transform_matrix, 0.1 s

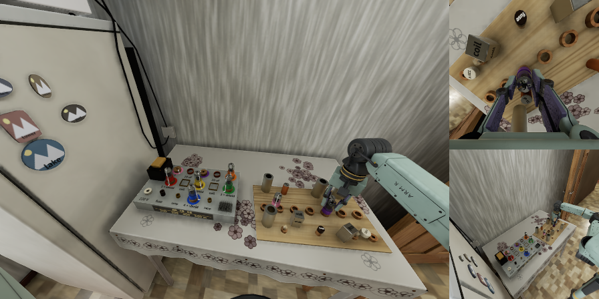R 715 -195 77, 0 0 -100, 35 94 0, 30. Base. Head 24 35. Camera 236 35 567, 75 33 -58, 40 -91 0
matrix: -0.938 0.346 0.001 0.715 0.346 0.938 0.003 -0.195 0.000 0.004 -1.000 0.077; gripper: 0.030
base: 0.000 0.000 0.000
head: 0.416 0.615

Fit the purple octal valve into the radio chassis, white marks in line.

matrix: -0.938 0.346 0.002 0.715 0.346 0.938 0.004 -0.195 0.000 0.004 -1.000 0.077; gripper: 0.018
